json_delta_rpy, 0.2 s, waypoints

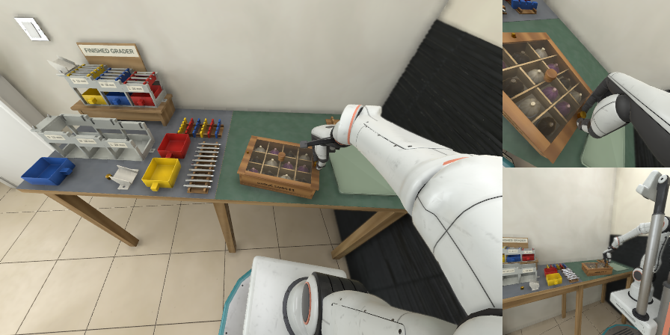R 507 -4 96, 0 -13 -99, 99 17 -3, 8, tips 21 44 177, 22 85 179, 10 63 91, -14 58 81, -31 59 73. Base. Camera 16 168 614, 63 10 -77, 16 -99 0

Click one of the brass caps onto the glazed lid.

{"arm": {"position": {"x": 0.2, "y": 0.0, "z": 0.2}, "grip": 0.13, "thumb": {"thumb_x": 0.0, "thumb_y": -8.0, "thumb_z": 0.0}, "index": {"index_x": -1.0, "index_y": 11.0, "index_z": -1.0}, "middle": {"middle_x": 0.0, "middle_y": -2.0, "middle_z": 4.0}, "ring": {"ring_x": 0.0, "ring_y": -1.0, "ring_z": 3.0}, "little": {"little_x": 0.0, "little_y": -1.0, "little_z": 2.0}}}
